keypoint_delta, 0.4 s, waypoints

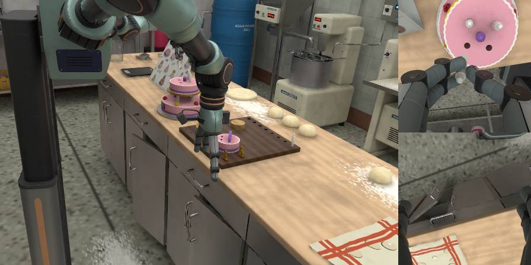R 48 460 845, 0 100 0, -21 0 98, 126, tips 0 -75 146, 12 74 147, -12 74 147. L -72 442 1877, -1 100 5, 23 5 -97, 0, tips 0 9 145, 12 -6 146, -12 -10 146. Base. Camera 727, 2 41 91, 100 -6 0

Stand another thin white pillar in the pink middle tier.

R499500500501500499501499499 L503538496499499503499499503t500492497i500506497m500510496 B500500500
